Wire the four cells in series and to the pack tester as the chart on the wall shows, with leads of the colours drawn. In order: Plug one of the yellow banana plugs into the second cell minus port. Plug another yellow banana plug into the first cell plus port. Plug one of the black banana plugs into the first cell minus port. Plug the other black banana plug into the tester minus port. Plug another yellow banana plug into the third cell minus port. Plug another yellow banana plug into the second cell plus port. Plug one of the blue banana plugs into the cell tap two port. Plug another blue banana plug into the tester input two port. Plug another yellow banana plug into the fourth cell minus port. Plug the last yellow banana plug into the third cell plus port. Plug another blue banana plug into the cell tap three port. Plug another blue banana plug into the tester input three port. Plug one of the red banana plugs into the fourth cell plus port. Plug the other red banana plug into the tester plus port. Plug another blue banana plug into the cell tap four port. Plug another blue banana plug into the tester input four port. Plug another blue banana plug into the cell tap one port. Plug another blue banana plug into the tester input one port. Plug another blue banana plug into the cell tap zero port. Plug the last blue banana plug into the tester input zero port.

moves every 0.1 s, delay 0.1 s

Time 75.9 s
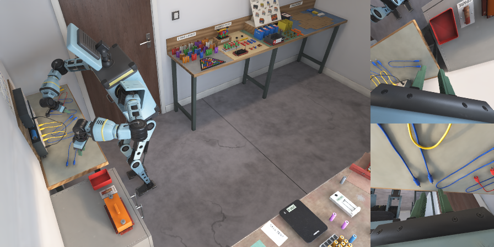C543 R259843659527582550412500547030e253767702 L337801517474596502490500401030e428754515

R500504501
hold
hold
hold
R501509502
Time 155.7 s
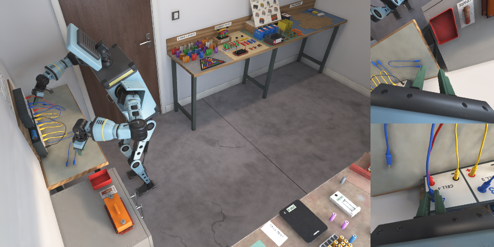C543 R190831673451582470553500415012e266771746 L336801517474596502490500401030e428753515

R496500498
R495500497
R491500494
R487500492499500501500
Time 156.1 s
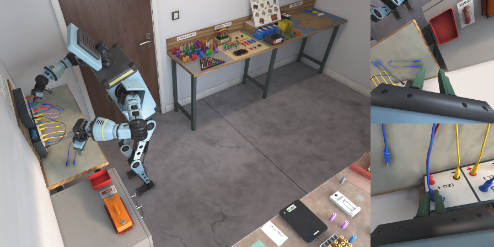C543 R188831672451582470553501415012e266772745 L337801517474596502490500401030e428753515

R486500491
R486500491
R489500493
hold
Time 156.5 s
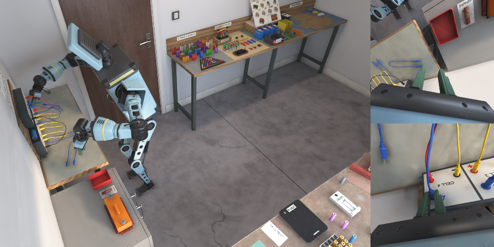C543 R186831671452583471553500415012e264773741 L337801518474596502490500401030e427753515

R494500497
R498500499499500502500
R499500499
R499500499499500501500
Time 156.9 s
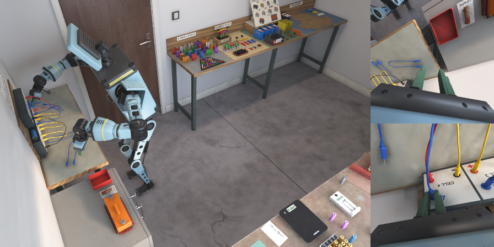C543 R186832671452583471553501415012e264772742 L337801517474596502490500401030e428753515

hold
hold
R499500498500500501511
hold
hold
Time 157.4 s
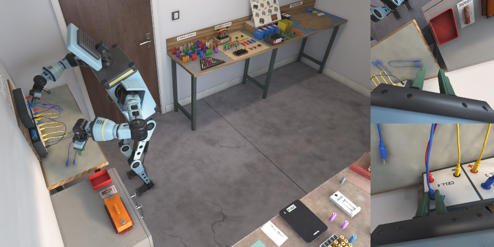C543 R186831671451582470553501415022e264773742 L337801517474596502490500401030e428753515

hold
R501499501
R506492505
R511485510500502499500
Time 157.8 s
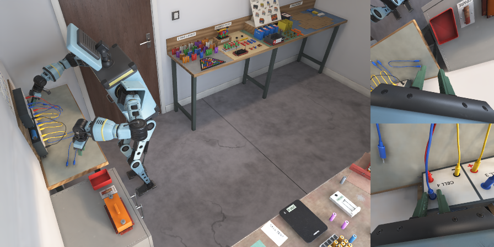C543 R186831671451582470553501415023e264773742 L337801517474596502490500401030e428753515

R514488524501511498500
R514498537502521496507
R511511546502529494500
R508519548502533493500
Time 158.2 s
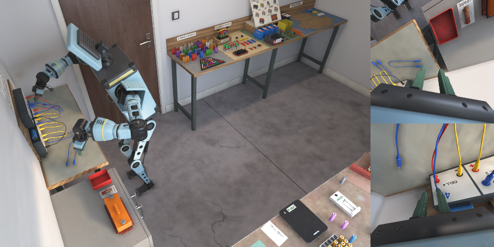C543 R191828680450584479539501408025e268770749 L337801517474596502490500401030e428753515

R505525543501530493500
R502527534500524495500e500502500
R498527520500514497500
R495522507
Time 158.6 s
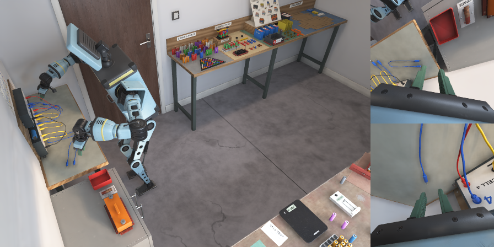C543 R194837698454589501497500400030e270770752 L336801517474596502490500401030e428753515

R496514501
R498505499
hold
hold
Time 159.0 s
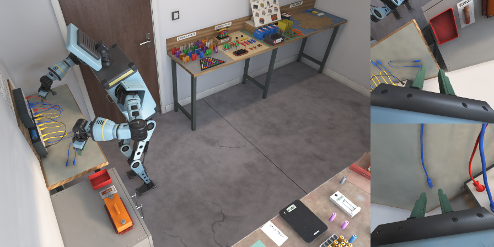C543 R192844700455589503492500400030e269772750 L336801517474596502490500401030e428753515

R498508502
R496517503
R496522503501501500500
R497521501
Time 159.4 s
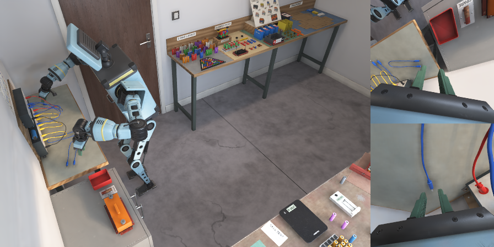C543 R191848701455589503492500400030e268775748 L337801517474596502490500401030e428753515

R499517501500500500500
R500513501
R500507500
hold
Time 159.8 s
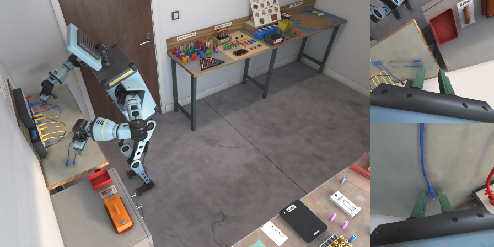C543 R191855701455589504492500400030e268777747 L337801517474596502490500401030e428753515

hold
R500500500500500500470
hold
hold
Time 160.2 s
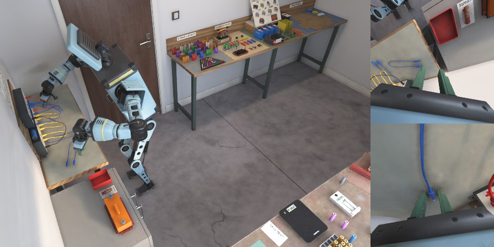C543 R191855701455589504492500400022e268777747 L337801517474596502490500401030e428753515

hold
hold
hold
R500487500
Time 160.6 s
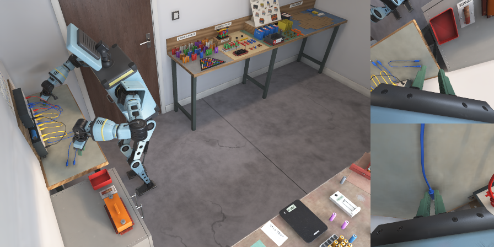C543 R191855701455589504492500400011e268777747 L337801517474596502490500401030e428753515

R500472499
R501457496500499500500
R504450491500497500500
R509446482500494499500e501481506
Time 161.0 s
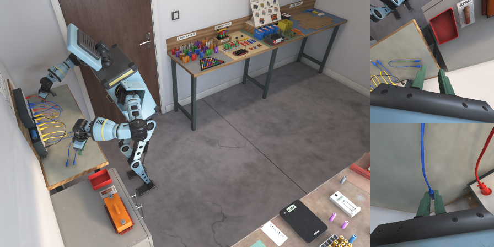C543 R191845700454589504493500400011e269773749 L336801517474596502490500401030e428753515

R513445473500491499500
R515446466500489500500
R518449462500487500500
R519450459500486500500
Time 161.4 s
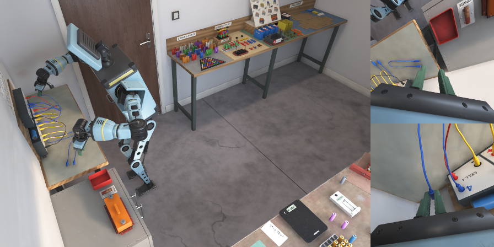C543 R196821690455589498505500400011e269766751 L337801517474596502490500401030e428753515

R520453458500486499500
R521456455500485499500
R522459453500484500500e486488477
R524463450500484500500e485487473
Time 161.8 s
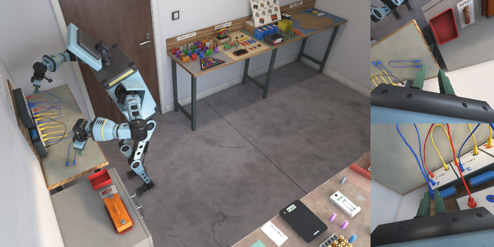C543 R205801672457589488526500403011e265763745 L337801517474596502490500401030e428753515

R524469449500484500500
R516489454500486499500
R506507462500489500500
R498521476500494500500
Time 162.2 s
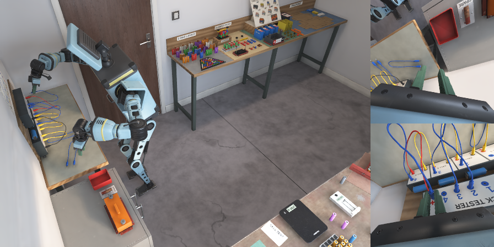C543 R214789649461590479549500413011e257760730 L337801517474596502490500401030e428753515

R493524489
R495516496
R498506499
hold
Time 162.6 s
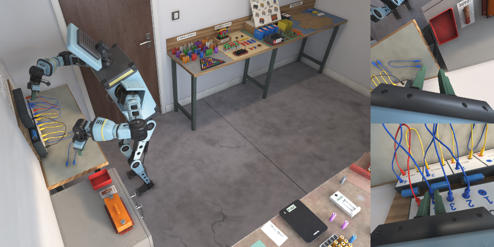C543 R212797644462590477552501414011e257763728 L336801517474597502490500401030e428753515

R500500501
hold
R499500500
R497500498500499499500
R494500497499498499500
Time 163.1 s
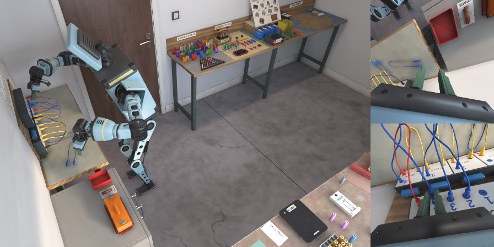C543 R212797644461589477552501414012e257763728 L336801517474596502490500401030e428753515

R494501497
R495502498
R497502498
R497502498
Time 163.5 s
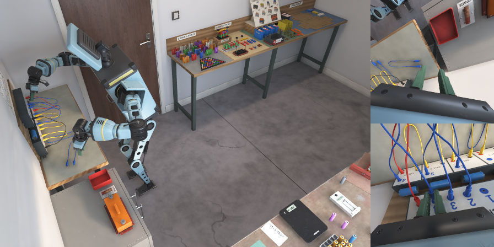C543 R210798643463590476553499415012e256763727 L336801517474596502490500401030e428753515

R497501498
R495500497
R491500494
R487500492500500501500
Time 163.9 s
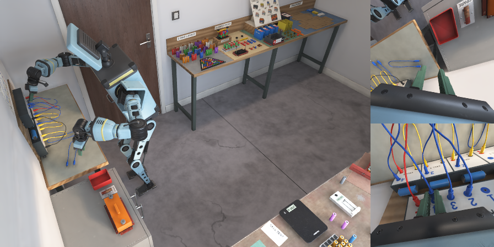C543 R208798642463590476553499415012e256764726 L337801517474596502490500401030e428753515

R485500492499500502500
R486500492
R487500493
R490500495e499496498
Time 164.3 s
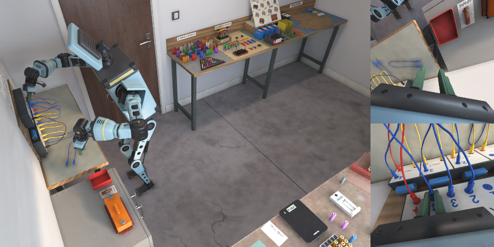C543 R206798640463590476553499415012e255764722 L337801518474596502490500401030e428753515

R494500498499501502500
R498500500
R499500501
R499500500
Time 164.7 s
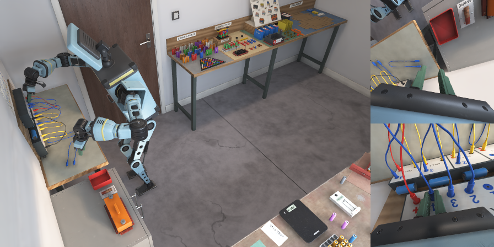C543 R206798640463590477553500415012e255763723 L337801517474596502490500401030e428753515

R499500500500500500500
hold
hold
hold
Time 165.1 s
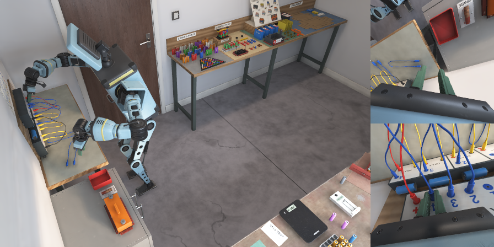C543 R206798640463590476553500415012e255763723 L337801517474596502490500401030e428753515

R499500500500500501512
hold
R500500500500500500500
hold
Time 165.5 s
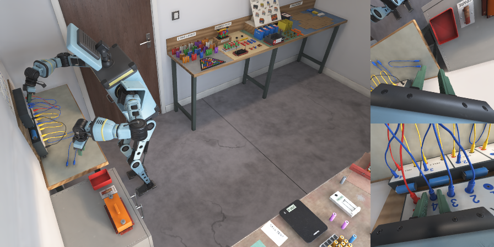C543 R205798640462589476553500415024e255763723 L336801517474596502490500401030e428753515

R501498501 L500500502500502500500
R505490504 L497502514500508501500
R509482511500499500500 L494504528500516502500
R510485526501495499500 L491507543501524503500
R508493541502491497507 L489508553501530503500
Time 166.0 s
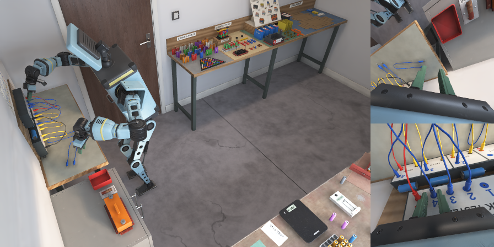C543 R208793643463590476554500416024e257761729 L335802525473596507474499404030e425753514

R505500552502488496500 L487509561502535503500
R503505556502486496500 L486510565503538504500e466494494
R502508557503485497500 L484512565504538504500e457494494
R501508557504485497500 L482513564505539503500e447496495
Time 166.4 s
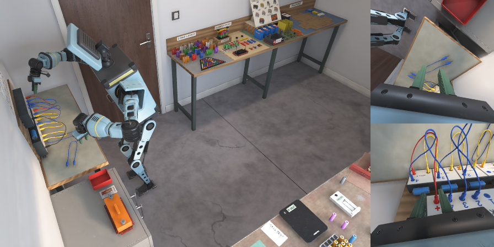C543 R210793666472592473569500427031e266760747 L329806552476594523429499430030e411751512

R501509557504486497500 L478517560505539502500e437501498
R500507557503486497500 L472518555505539502500e429505504
R501509558504485497500 L466522550505538501500e422511512
R501508558504485498500 L461524545505536501500e422516520
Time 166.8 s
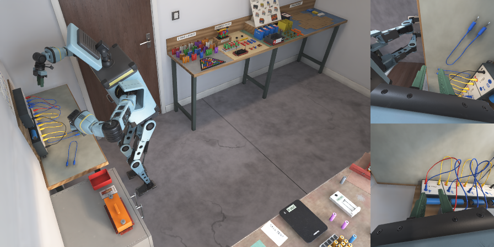C543 R211797691481594473583500444031e276759760 L318814577493592539402500481030e381753514

R501508553504487498500 L459526540505535501500e426521528
R501507547504488498500 L458527536504535500500e429525537
R500505538503490499500 L457528534504534499500e432526546
R500505529502493499500 L458528533504533499500e437526553
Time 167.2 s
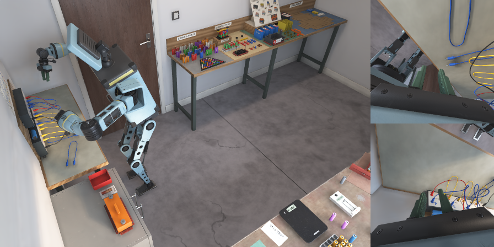C543 R211800710488596475591500459031e282758765 L303824592513589544404500527030e357760524

R501503516501496499500 L463529531503530499500e447525556
L470529527502525499500e458523556
R500499500 L483529518501516500500e475519540
L496528509500507501500e491516519
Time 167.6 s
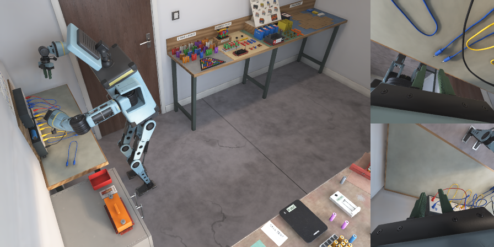C543 R212801718491597475594500465031e284758767 L287836606534586538425500566030e334771548

L501519502e499509505
hold
hold
hold
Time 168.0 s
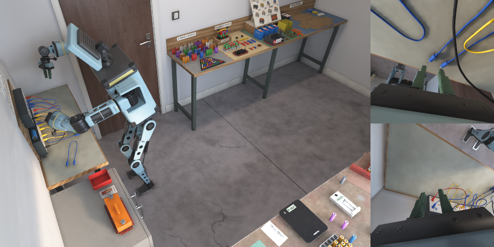C543 R212801718491597476594500465031e284758767 L286844609536586536429500571030e331775553

hold
L502508501
L504516502
L504521503
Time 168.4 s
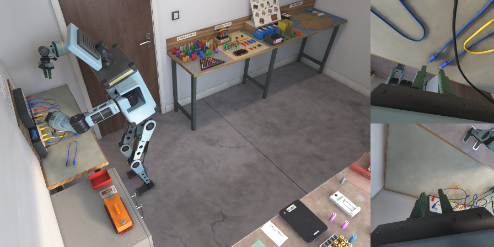C543 R212801718491597476594500465031e284758767 L286845609535586536429500570030e331776553

L502521502
L501518501
L500513500
L500507500501500500500
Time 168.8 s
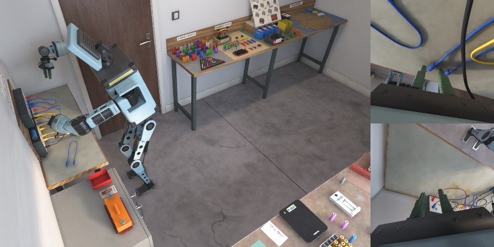C543 R211801718491597476594500465031e284758767 L288854610536586536429500570030e332782555

hold
hold
L500500499500500500470
hold
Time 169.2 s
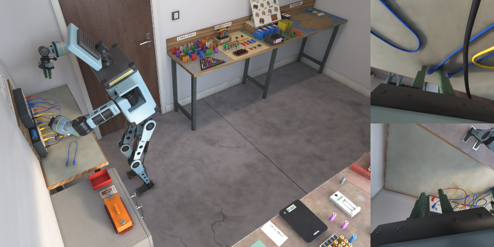C543 R212801718491597476594500465031e284758767 L288855609536586537429499570030e332783555

L500500500
hold
hold
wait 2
Le503508500
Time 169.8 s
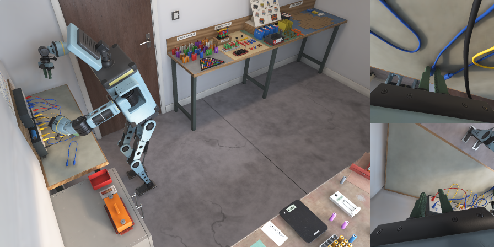C543 R212801718491597476594500465031e284758767 L288855609536586537429500570012e332783555

Le506516501
L500500500e507519502
Le506519503
Le506519504
